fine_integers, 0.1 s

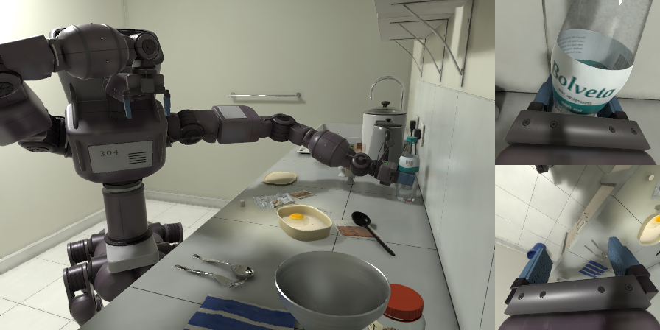R 454 71 350, 0 0 -100, 0 100 0, 94. L 629 915 88, 75 64 -17, 65 -76 0, 62. Camera 1452 -59 449, -89 38 -26, 40 92 -2
45362,7126,35037,0,-31409,2,9400,62924,91480,8837,-19821,-7284,-16737,6244

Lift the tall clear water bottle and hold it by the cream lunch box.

45364,7132,35037,0,-31409,2,9400,62911,91485,8823,-19816,-7293,-16741,5977
